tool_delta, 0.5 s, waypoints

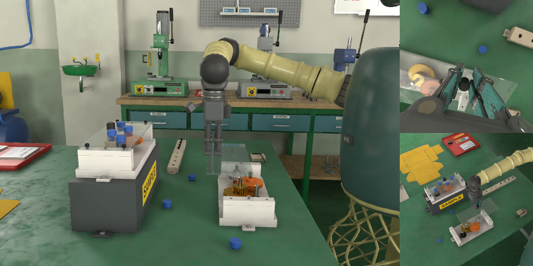R 43 300 1000, 0 100 1, 4 -1 100, 21. Base. Camera 1271, 0 25 97, 100 -2 0

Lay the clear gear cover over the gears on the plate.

R460425498501499500479 B500500500
